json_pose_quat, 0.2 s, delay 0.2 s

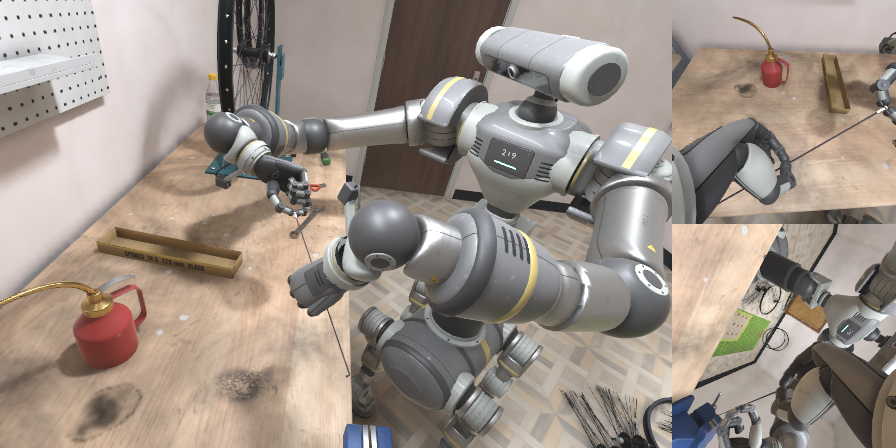R 599 -168 1093, 35 88 -31, -93 29 -21, 0, tips 14 31 91, 16 45 92, 5 36 58, -8 35 51, -18 34 46. L 645 -54 1045, -59 -32 -74, -79 42 45, 0, tips 15 -33 91, 16 -43 92, 6 -37 57, -8 -34 51, -18 -34 47. Camera 938 215 1413, -64 -55 -54, -71 69 13
{"right": {"position": [0.599, -0.168, 1.093], "rotation": [0.518, -0.527, 0.616, 0.274], "gripper": 0.000, "thumb": [0.014, 0.031, 0.091], "index": [0.016, 0.045, 0.092], "middle": [0.005, 0.036, 0.058], "ring": [-0.008, 0.035, 0.051], "little": [-0.018, 0.034, 0.046]}, "left": {"position": [0.645, -0.054, 1.045], "rotation": [0.357, 0.538, -0.763, -0.042], "gripper": 0.000, "thumb": [0.015, -0.033, 0.091], "index": [0.016, -0.043, 0.092], "middle": [0.006, -0.037, 0.057], "ring": [-0.008, -0.034, 0.051], "little": [-0.018, -0.034, 0.047]}}

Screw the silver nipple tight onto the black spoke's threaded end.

{"right": {"position": [0.602, -0.168, 1.095], "rotation": [0.357, -0.217, 0.777, 0.471], "thumb": [0.015, 0.032, 0.090], "index": [0.016, 0.042, 0.091]}, "left": {"thumb": [0.015, -0.036, 0.089], "index": [0.016, -0.041, 0.090], "ring": [-0.008, -0.035, 0.051]}}
